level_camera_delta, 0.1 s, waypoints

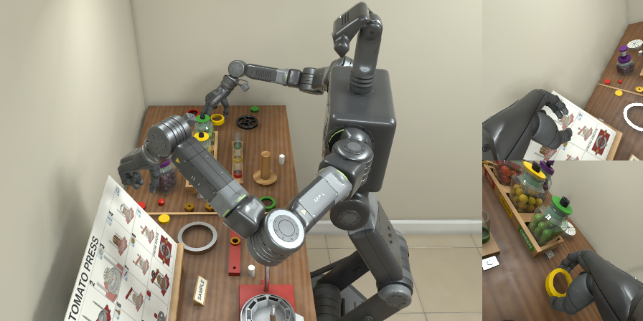R -96 1146 1691, 0 100 0, -89 0 -45, 52, tips 15 13 124, 24 79 125, 6 80 125, -10 40 61, -21 40 55. L -231 803 895, 0 100 0, 88 0 -48, 26, tips 14 -26 124, 24 -67 125, 6 -67 125, -10 -40 66, -22 -39 60. Base. Camera 1191, 0 63 78, 100 0 0

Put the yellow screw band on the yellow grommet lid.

R500430500501499500486t502534492i498483497m500482495r500501497l500500498 L501500500500500500501t500500500i500500500m500500500r500500500l500500500 B500500500
